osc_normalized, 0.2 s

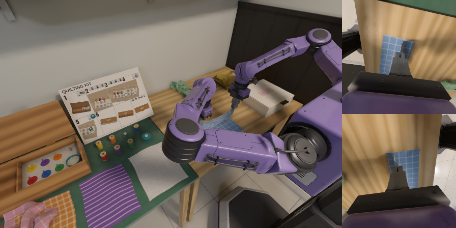R 434 -20 126, 0 0 -100, -100 0 0, 2. L 432 227 126, 0 0 -100, 100 0 0, 2. Base. Camera 11 646 717, 63 -39 -67, -54 -84 -2

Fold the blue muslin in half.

[0.078, 0.001, 0.024, -0.001, 0.005, 0.001, 0.94, 0.082, 0.003, 0.029, 0.000, 0.000, 0.000, 0.94, 0.000, 0.000, 0.000]
